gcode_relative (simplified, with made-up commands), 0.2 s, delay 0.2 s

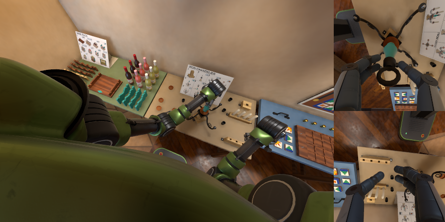R 402 -400 1141, -1 3 -100, -21 98 3, 22, tips 0 -20 146, 12 19 146, -12 19 146. L 583 -119 1109, -6 -9 -99, 98 -22 -4, 38, tips 0 28 145, 12 -27 146, -12 -27 147. Base. Camera 90 22 1828, 39 16 -91, 38 -92 0

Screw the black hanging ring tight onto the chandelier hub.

T1 G91 G1 X0.0 Y0.0 Z0.0 A0.0 B0.0 C0.0 S22.1
T2 G91 G1 X-0.4 Y-0.6 Z-0.1 A-0.1 B-0.2 C23.5 S37.5
